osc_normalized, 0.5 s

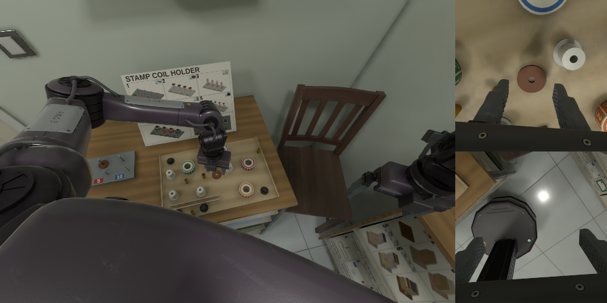R 372 -242 293, 0 0 -100, 0 -100 0, 110. L 411 195 50, 0 0 -100, 18 -98 0, 51. Base. Head 22 58. Camera 119 26 725, 49 20 -85, 38 -93 0

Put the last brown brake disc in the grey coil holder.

[0.000, 0.000, 0.000, 0.000, 0.000, 0.000, -1.00, 0.002, -0.004, -0.163, 0.000, 0.000, 0.000, 0.80, 0.000, 0.000, 0.000, 0.000, 0.000]
